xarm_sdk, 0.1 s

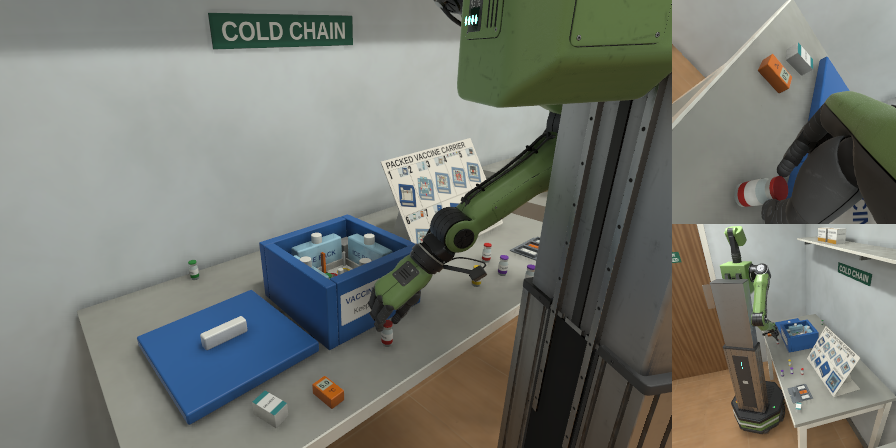R 169 -198 55, 15 -32 -94, 90 43 0, 13, tips 15 27 124, 16 66 126, 6 43 74, -10 40 66. Base. Camera 359 452 548, -13 -91 -39, -99 16 -4
arm.set_servo_cartesian([168.9, -197.9, 54.7, 179.8, 20.7, 115.4])
arm.set_gripper_position(115)
arm.move_thumb(15.2, 26.8, 124.4)
arm.move_index(15.6, 66.2, 125.8)
arm.move_middle(6.3, 43.3, 74.1)
arm.move_ring(-9.8, 40.2, 66.2)
base.move(0.0, 0.0, 0.0)

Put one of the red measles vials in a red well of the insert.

arm.set_servo_cartesian([168.8, -198.0, 52.6, 179.7, 20.5, 115.5])
arm.set_gripper_position(60)
arm.move_thumb(15.2, 30.8, 124.4)
arm.move_index(15.6, 60.2, 125.8)
arm.move_middle(6.1, 43.7, 73.7)
